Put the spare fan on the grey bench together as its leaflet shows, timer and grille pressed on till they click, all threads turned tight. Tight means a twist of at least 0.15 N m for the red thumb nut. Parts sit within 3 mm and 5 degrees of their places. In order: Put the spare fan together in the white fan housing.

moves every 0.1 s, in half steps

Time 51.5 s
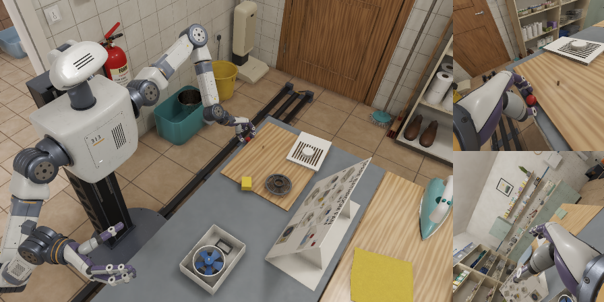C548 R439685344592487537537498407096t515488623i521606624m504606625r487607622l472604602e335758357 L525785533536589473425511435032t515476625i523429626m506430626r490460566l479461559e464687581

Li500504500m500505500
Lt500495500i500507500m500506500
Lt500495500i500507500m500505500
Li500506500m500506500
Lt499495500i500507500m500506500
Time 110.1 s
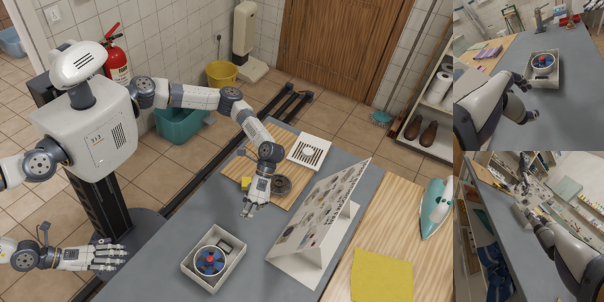C548 R400766371538592506591461514029t555604574i527643597m505653602r483642602l460623585e294682362 L517762424467594495505507600052t515486624i524420625m506419625r490460566l478461559e502722524

L527500543499462507500
L526502541499464507500
L526502541499466507500
L526502541497466508500e486484552
L526502541497466506500e483486554
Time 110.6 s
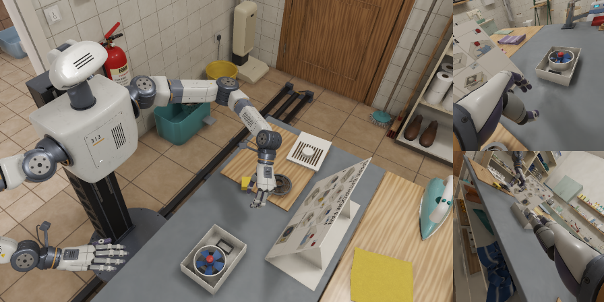C548 R400766371538592506591461514029t555604574i527643597m505653602r483642602l460623585e294683362 L524762434464592483473507596052t515486624i524420625m506419625r490460566l478461559e498720539

L526502541497464506500e483488549
L526502541497464506500
L526502541497464506500
L525502539497464506500
L523502540495464507500
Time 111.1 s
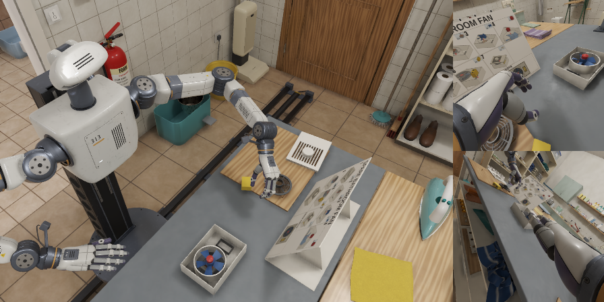C548 R400766371538592506591461514029t555604574i527643597m505653602r483642602l460623585e294682362 L530763444467589469444508583052t515486624i524420625m506419625r490460566l478461559e493717551

L523504540495464507500
L524504542494464505500
L523504540494464505500
L523504540494464505500
L525504539494464505500
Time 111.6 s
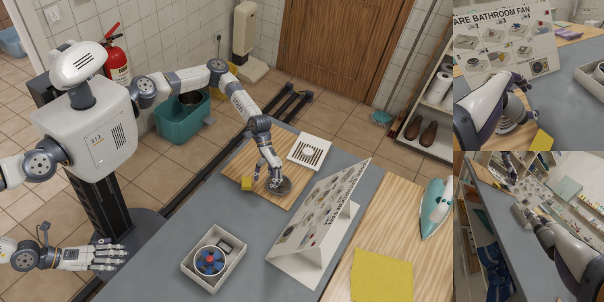C548 R400766371538592506591461514029t555604574i527643597m505653602r483642601l460623585e294682362 L537763453474586455421508560052t515486624i524420625m506419625r490460566l478461559e488714560

L523504540494464505500
L524504542494462505500
L523504540492464506500
L523504540492464506500
L522504538494464505500
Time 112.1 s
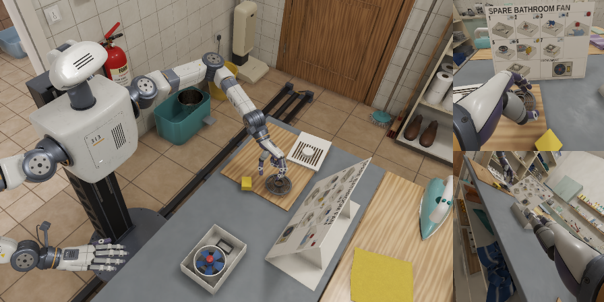C548 R400766371538592506591461514029t555604574i527643597m505653602r483642601l460623585e294682362 L543764463486581444406506532052t515486624i524420625m506419625r490460566l478461559e483711567

L522504538494462505500
L522504538492462506500
L522504538492462506500
L524502537494464505500
L522504534494466505500
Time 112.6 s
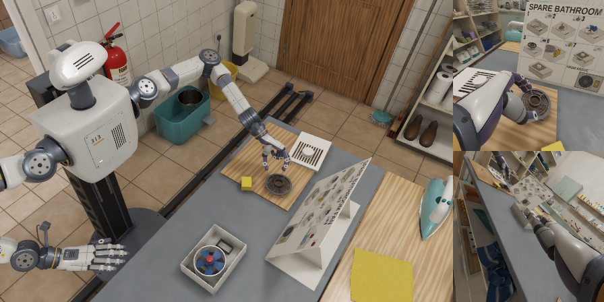C548 R400766371538592506591461514029t555604574i527643597m505653602r483642601l460623585e294682362 L549765473502578437400503500052t515486624i524420625m506419625r490460566l478461559e479710571

L517502527495472503500
L512502519496480502500
L506500511
hold
hold
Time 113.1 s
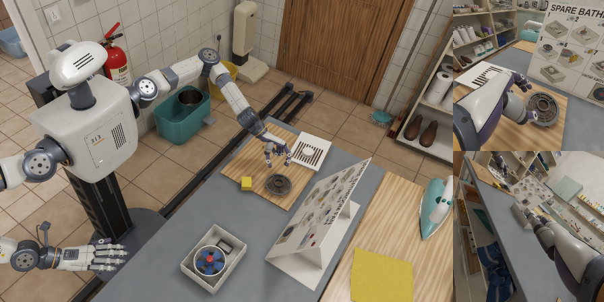C548 R400766371538592506591461514029t555604574i527643597m505653602r483642601l460623585e294682362 L552765477510576436401501485052t515486624i524420625m506419625r490460566l478461559e479710572

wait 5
Rr500499500
Rr500503496
L498498501
hold
hold
